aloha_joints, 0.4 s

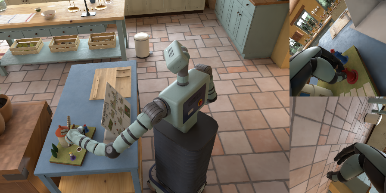R joints -10 21 9 54 -25 -42 31, 142 -597 595, -50 -61 -61, 86 -35 -36, 30, tips 13 18 105, 17 61 105, 4 60 106. L joints 15 58 0 68 120 -76 -44, 472 490 912, 14 -13 -98, -74 65 -19, 13, tips 12 -25 104, 18 -52 105, 4 -50 105. Torso joints 315. Base. Camera -537 829 2134, 53 -50 -68, -73 -68 -6
[0.267, 1.016, 0.000, 1.191, 2.102, -1.333, -0.761, 0.17, 0.012, -0.025, 0.104, 0.018, -0.052, 0.105, 0.004, -0.050, 0.105, -0.175, 0.373, 0.153, 0.935, -0.441, -0.734, 0.539, 0.37, 0.013, 0.018, 0.105, 0.017, 0.061, 0.105, 0.004, 0.060, 0.106, 0.315, 0.000, 0.000, 0.000]

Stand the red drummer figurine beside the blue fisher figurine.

[0.269, 1.010, -0.003, 1.183, 2.096, -1.330, -0.767, 0.00, 0.013, -0.029, 0.103, 0.018, -0.050, 0.104, 0.004, -0.049, 0.104, -0.174, 0.373, 0.153, 0.935, -0.441, -0.734, 0.540, 0.37, 0.013, 0.018, 0.105, 0.017, 0.060, 0.105, 0.004, 0.060, 0.106, 0.315, 0.000, 0.000, 0.000]
